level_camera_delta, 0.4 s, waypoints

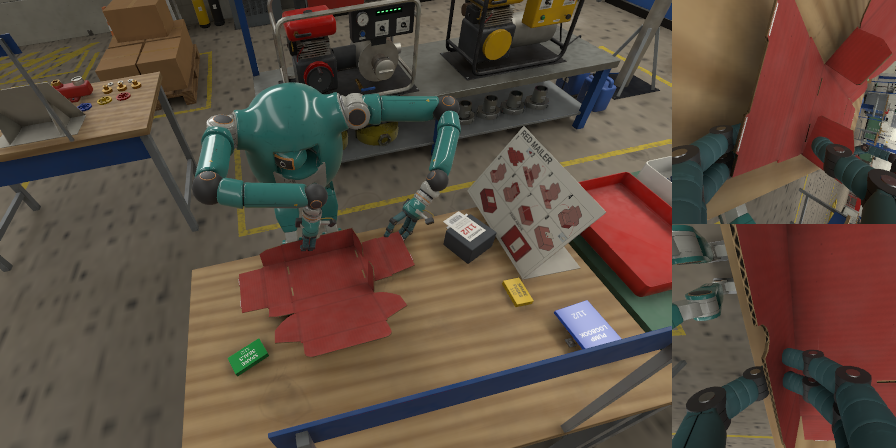R -178 955 792, -26 97 3, 19 8 -98, 0, tips 0 -10 144, 12 5 145, -12 5 145. L 117 968 823, -65 61 -45, -51 -79 -34, 50, tips 0 34 146, 12 -33 147, -12 -34 147. Base. Camera 1812, -6 73 68, 100 8 0

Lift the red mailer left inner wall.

R504510488500500500500t500522488i500484492m500485493 L500499500500501500499t500500500m500501500 B500500500
